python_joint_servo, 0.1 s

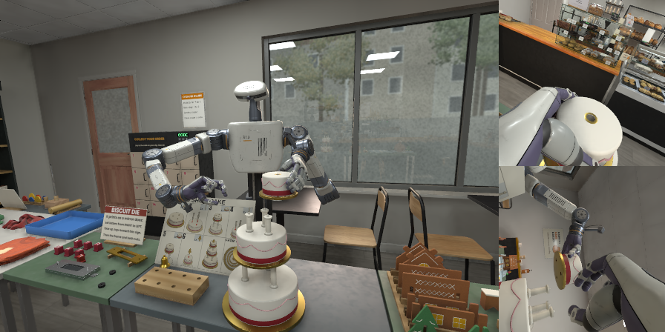R joints 70 52 -92 85 21 51 6, 601 -110 334, 63 75 -23, -49 60 63, 29, tips 15 25 124, 24 68 125, 7 69 125, -10 40 66, -22 39 60. L joints 36 20 -20 115 23 -73 78, 633 100 395, 42 -71 -56, -89 -45 -9, 96, tips 15 10 124, 21 -111 121, 4 -105 126, -13 -103 122, -28 -100 104. Torso joints 788. Base. Camera 1469 69 588, -98 -8 -16, -7 100 -4
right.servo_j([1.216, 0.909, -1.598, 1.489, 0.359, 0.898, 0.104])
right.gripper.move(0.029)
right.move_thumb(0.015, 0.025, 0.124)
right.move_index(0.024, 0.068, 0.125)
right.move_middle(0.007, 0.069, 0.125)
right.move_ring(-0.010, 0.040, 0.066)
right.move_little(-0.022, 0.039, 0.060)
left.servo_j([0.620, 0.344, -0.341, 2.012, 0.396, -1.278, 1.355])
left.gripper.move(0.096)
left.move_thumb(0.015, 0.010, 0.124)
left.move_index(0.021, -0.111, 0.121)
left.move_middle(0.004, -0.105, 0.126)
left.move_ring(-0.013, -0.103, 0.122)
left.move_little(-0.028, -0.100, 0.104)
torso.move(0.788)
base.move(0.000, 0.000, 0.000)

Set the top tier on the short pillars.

right.servo_j([1.223, 1.002, -1.602, 1.454, 0.326, 1.019, 0.160])
right.move_thumb(0.014, 0.024, 0.124)
right.move_little(-0.021, 0.039, 0.060)
left.servo_j([0.686, 0.212, -0.419, 1.890, 0.175, -1.284, 1.450])
left.gripper.move(0.088)
left.move_thumb(0.015, -0.011, 0.128)
left.move_index(0.020, -0.100, 0.125)
left.move_middle(0.004, -0.092, 0.126)
left.move_ring(-0.013, -0.101, 0.123)
